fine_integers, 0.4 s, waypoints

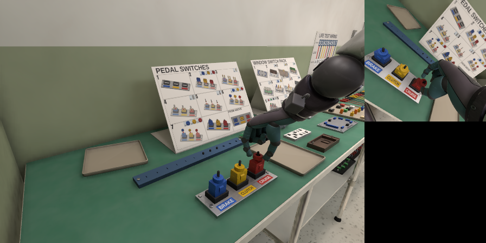R 335 -282 70, 0 1 -100, 96 -27 0, 13, tips 8 29 124, 23 67 125, 7 45 69, -10 42 62, -22 41 57. Base. Camera 265 191 330, 50 -78 -36, -84 -54 0
33463,-28219,7005,-25031,-18925,-79,1259,837,2854,12433,2303,6717,12506,657,4509,6925,-1010,4179,6245,-2159,4078,5673,0,0,0

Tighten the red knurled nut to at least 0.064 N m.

33516,-28258,7045,-25113,-18982,-59,0,789,4331,12339,2514,5240,12300,657,4508,6796,-1017,4175,6194,-2130,4080,5686,0,64,1
